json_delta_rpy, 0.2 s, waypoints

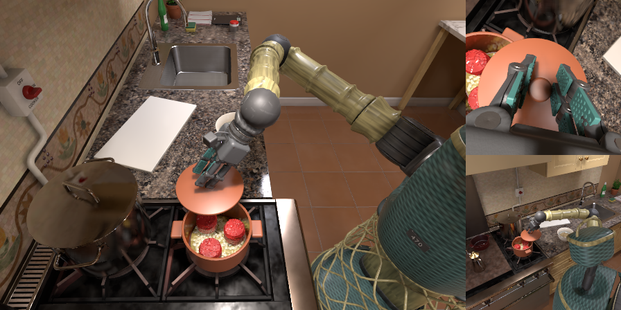R 664 -337 1108, 56 -10 -82, -18 -98 -1, 32. Base. Camera 784 81 1638, -29 -62 -72, -91 41 1

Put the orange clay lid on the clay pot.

{"arm": {"position": {"x": 1.8, "y": 9.0, "z": 0.5}, "grip": 0.20}, "base": {"forward": -0.1, "left": 0.0, "turn_left": 0.0}}
